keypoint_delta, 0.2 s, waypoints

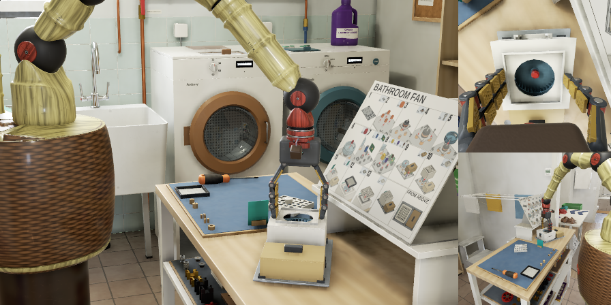R 165 512 1493, 0 100 0, 98 0 -17, 97. Base. Camera 616, 0 24 97, 100 0 0

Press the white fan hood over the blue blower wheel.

R500504500512499498489499502
